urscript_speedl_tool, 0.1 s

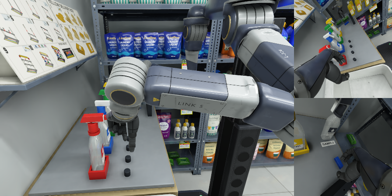R -86 392 1104, 4 100 -4, -64 6 77, 41, tips 15 19 124, 24 75 125, 6 75 125, -10 41 66, -21 40 59. L -53 281 383, 0 100 0, 30 0 -96, 38, tips 15 -20 124, 23 -73 125, 6 -73 125, -10 -41 66, -21 -39 60. Base. Camera 563, 0 36 93, 100 1 0

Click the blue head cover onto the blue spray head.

speedl(in_tool([-0.055, 0.115, 0.119, -0.08, 0.04, 0.68]), a=5) # right
rq_move(145) # right
set_thumb([0.000, 0.000, 0.000]) # right
set_index([0.000, 0.000, 0.000]) # right
set_middle([0.000, 0.000, 0.000]) # right
set_ring([0.000, 0.000, 0.000]) # right
set_little([0.000, 0.000, 0.000]) # right
speedl(in_tool([0.000, 0.000, 0.000, 0.00, 0.00, 0.00]), a=5) # left
rq_move(154) # left
set_thumb([0.000, 0.000, 0.000]) # left
set_index([0.000, 0.000, 0.000]) # left
set_middle([0.000, 0.000, 0.000]) # left
set_ring([0.000, 0.000, 0.000]) # left
set_little([0.000, 0.000, 0.000]) # left
set_base([0.000, 0.000, 0.00])
